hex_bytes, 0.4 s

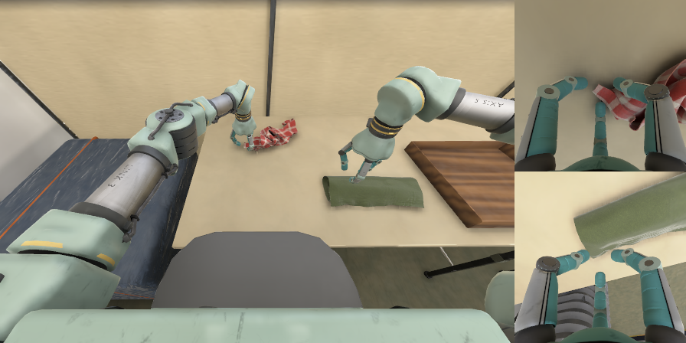R 290 398 330, -1 100 0, 64 0 -77, 38, tips 0 -27 147, 23 14 147, -23 13 147. L -52 507 586, 0 99 16, 50 -13 86, 45, tips 0 31 146, 26 -15 147, -26 -15 147. Base. Head 0 50. Camera 528, 0 77 64, 100 0 0

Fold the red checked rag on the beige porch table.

800800800800800800BBE8008008008008008008008008007F9806842800800800AFA800800800800800800800800800800800800800800
